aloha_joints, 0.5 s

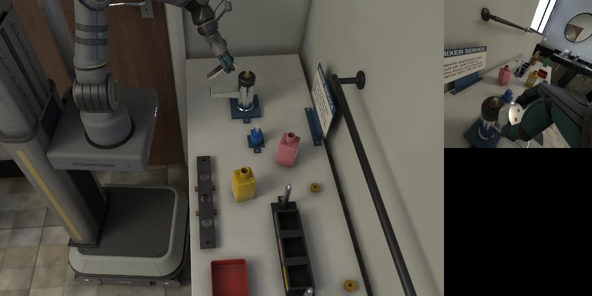R joints -93 21 -51 108 -29 65 147, 416 199 187, 41 9 -91, 17 -99 -2, 36, tips 13 11 105, 18 60 105, 3 58 106. Torso joints 487. Base. Camera 428 -743 1007, -2 60 -80, 100 4 0
[-1.616, 0.365, -0.883, 1.887, -0.509, 1.129, 2.560, 0.45, 0.013, 0.011, 0.105, 0.018, 0.060, 0.105, 0.003, 0.058, 0.106, 0.487, 0.000, 0.000, 0.000]

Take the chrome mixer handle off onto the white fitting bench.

[-1.545, 0.538, -0.678, 1.771, -0.372, 1.156, 2.244, 0.27, 0.015, 0.039, 0.098, 0.017, 0.043, 0.101, 0.004, 0.048, 0.102, 0.487, 0.000, 0.000, 0.000]
